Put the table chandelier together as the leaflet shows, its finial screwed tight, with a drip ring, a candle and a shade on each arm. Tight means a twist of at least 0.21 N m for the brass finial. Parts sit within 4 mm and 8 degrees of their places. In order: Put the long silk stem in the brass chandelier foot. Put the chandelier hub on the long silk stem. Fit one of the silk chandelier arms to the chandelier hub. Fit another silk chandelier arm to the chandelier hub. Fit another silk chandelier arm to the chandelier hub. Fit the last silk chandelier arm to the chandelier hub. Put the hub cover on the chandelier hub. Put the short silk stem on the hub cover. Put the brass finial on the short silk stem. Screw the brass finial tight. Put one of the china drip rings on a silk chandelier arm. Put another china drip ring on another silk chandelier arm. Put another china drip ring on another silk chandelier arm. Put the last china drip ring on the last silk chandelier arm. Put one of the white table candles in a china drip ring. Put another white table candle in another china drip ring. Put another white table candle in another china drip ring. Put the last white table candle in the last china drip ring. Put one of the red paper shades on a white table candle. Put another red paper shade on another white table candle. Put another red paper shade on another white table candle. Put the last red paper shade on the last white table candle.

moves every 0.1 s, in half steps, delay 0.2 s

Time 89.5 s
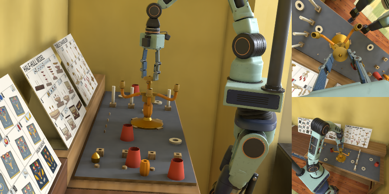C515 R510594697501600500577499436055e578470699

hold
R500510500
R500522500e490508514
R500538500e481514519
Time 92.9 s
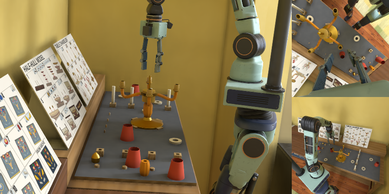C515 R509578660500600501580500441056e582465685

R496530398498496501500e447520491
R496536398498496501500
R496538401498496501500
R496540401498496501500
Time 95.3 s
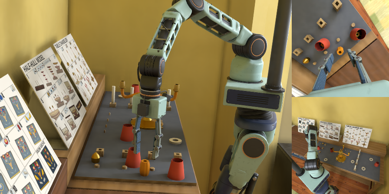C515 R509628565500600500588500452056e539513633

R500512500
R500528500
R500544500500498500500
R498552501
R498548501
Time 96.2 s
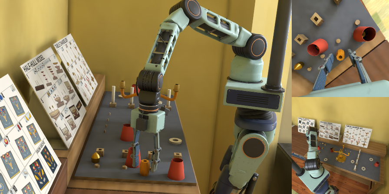C515 R508641565500600500588500453056e537520631

R500500500500500500467
hold
hold
hold
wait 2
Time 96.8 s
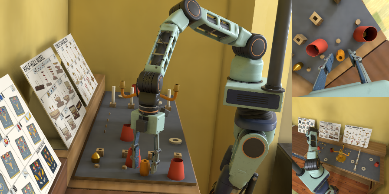C515 R508642565500600500588500453054e537520631

hold
hold
hold
R500500500500500500493
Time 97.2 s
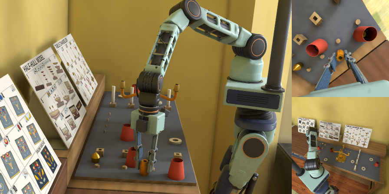C515 R508642565500600500588500453029e537520631

hold
hold
hold
hold
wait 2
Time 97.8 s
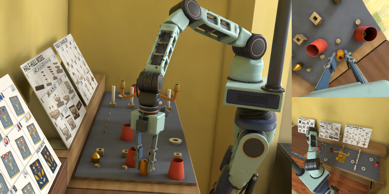C515 R508642565500600500588500453029e537520631

R500488500
R501474502
R501454509
R500438519
R500426540
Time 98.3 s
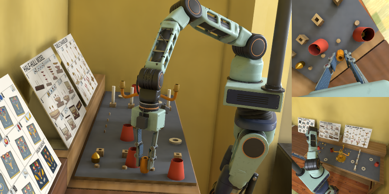C515 R508636565500600500588500453029e537516632

R499426562
R499430577e509436570
R501438583
R502444589
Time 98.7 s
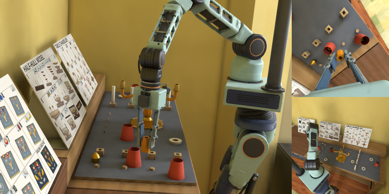C515 R508620578499600499588500453029e540501645

R502448592
R501452594501502497500
R501454594
R502456596
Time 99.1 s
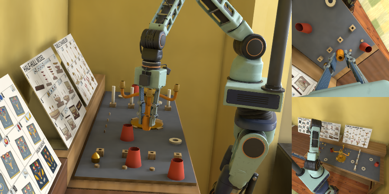C515 R508609597499600499588500453029e546488660

R502460596
R500462597
R500462597
R501464599502502499500e545472552
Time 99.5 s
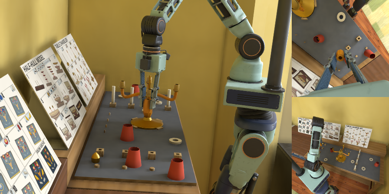C515 R508599619500600499588500452029e555479674

R501466599
R503468600
R501468599
R501470599
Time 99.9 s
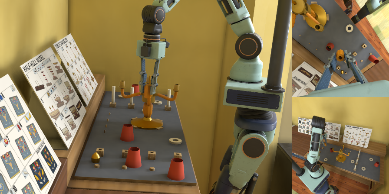C515 R508592641499600499587500452029e566472685

R501472602
R502474603
R503474600502502499500
R503476600
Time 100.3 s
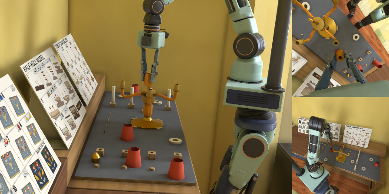C515 R508585663500600499587500452029e577468690

R501480602
R502486596
R502492582
R502498558502500499500
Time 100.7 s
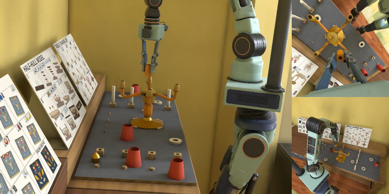C515 R508581685500600499587500451029e583467694

R500506533e497506518
R500506514
hold
hold
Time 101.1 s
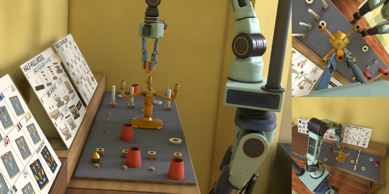C515 R508581694501600500587499451029e583468697

R500500500
hold
hold
hold
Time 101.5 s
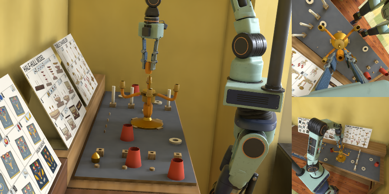C515 R508581694500600500587500451029e583467697

R504502507
R509506513
R509508518
R508508516501500502500
R505510508
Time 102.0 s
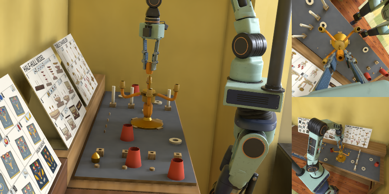C515 R509582696500600500587500451029e584467698

R502512503
R500516500
R500520500
R500520500
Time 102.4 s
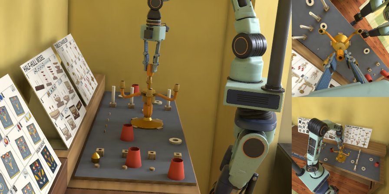C515 R510585697500600500587500451029e584468698

R500520500
R500518500
R500516500
hold
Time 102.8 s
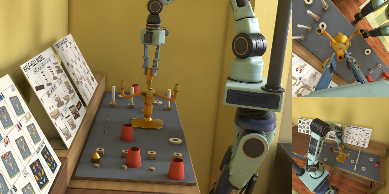C515 R510590697500600500587500451029e582469700

R500502500
hold
hold
R500514500
R500528500
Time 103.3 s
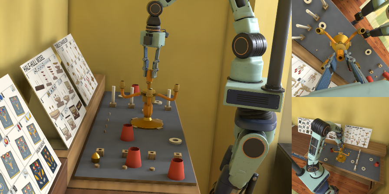C515 R510591697500600500587500451029e581469701

R500538500
R500540500
R500532500
R500520500
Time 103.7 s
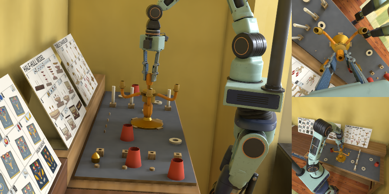C515 R510597697500600500587500451029e577472703

R500510500
hold
hold
R500506500500500500520
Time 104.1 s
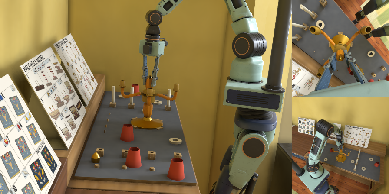C515 R510600697500600500587500451029e575473704

hold
hold
hold
hold
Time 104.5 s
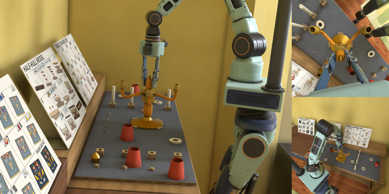C515 R509601697500600500587500451048e575473704

hold
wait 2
R500486500
R500470500
R499450498
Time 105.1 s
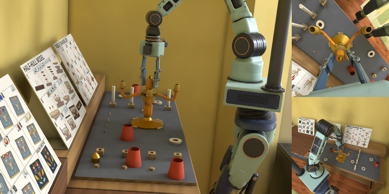C515 R510600697500600500587500451049e576472704

R497440492500500500505
R487452468
R475470442499498498500
R464492418499494498500
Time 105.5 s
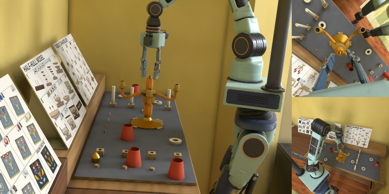C515 R509589694499600500587501451054e581469699

R457506404500490500500
R457514399500488500500e442524494
R457520399500488500500
R458526401498488501500
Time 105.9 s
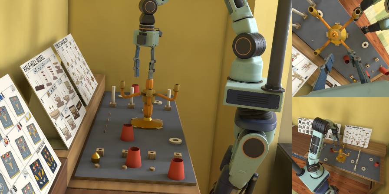C515 R500589674500600501590500457054e571472696

R458528401498488501500
R459528403498488501500
R459532403499488503500
R459534403499488503500
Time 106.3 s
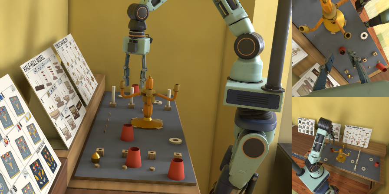C515 R492595652501600500594499465054e556480691

R459534403498488501500
R460536407498488501500
R460538407499488503500
R460540404499488503500e448562445
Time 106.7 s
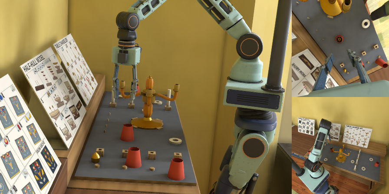C515 R483603631501600500597499474054e542491680

R460544404499488503500
R461546409498488501500
R461546409498488501500
R460550412499488503500
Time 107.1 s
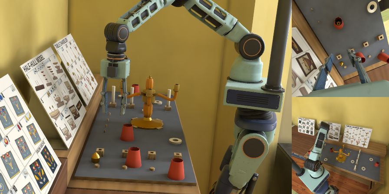C515 R475612609501600500599499483054e531506666

R462556415499488503500
R466560424499492503500
R471560436499494503500
R481546460
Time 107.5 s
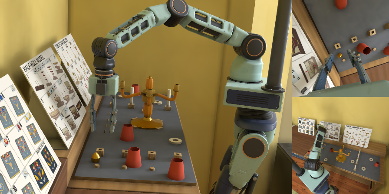C515 R468624591501600501600499491054e527526648

R491532482
R495514496
R497504499
hold
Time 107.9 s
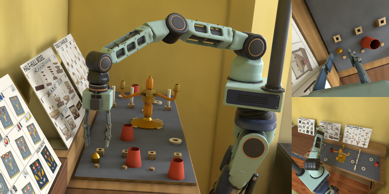C515 R465632585501600501600499492054e527536641

R498500501498500501500
hold
hold
hold
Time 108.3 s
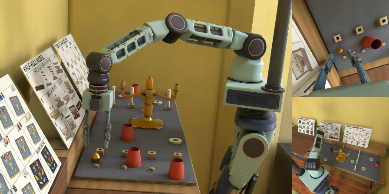C515 R465632585500600500600500492054e527535642

R500512500
R499528498
R499544498
R497552499
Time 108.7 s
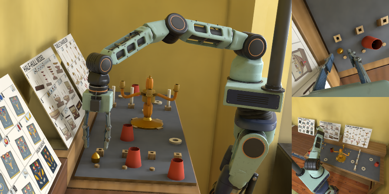C515 R465635585500600500600500492054e526537641

R497546499
R499534498
R500516500
R500504500
